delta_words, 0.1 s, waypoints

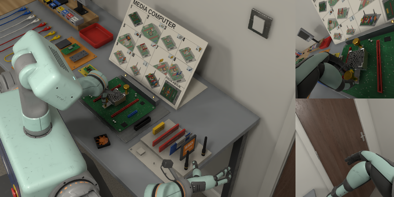R 194 1049 740, 34 34 87, 94 -11 -33, 81, tips 13 -10 103, 18 89 104, 3 90 105. L -155 1240 1193, 2 100 -1, -2 -1 -100, 22, tips 12 -21 104, 18 -56 105, 4 -55 105. Base. Camera 1306, 1 72 69, 100 -1 0

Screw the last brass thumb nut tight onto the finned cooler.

R right 0 tipaway 0 L right 1 down 1 near 2 ccw 8 tipleft 1 close 3t500501500i500502500m500505500 B500500500
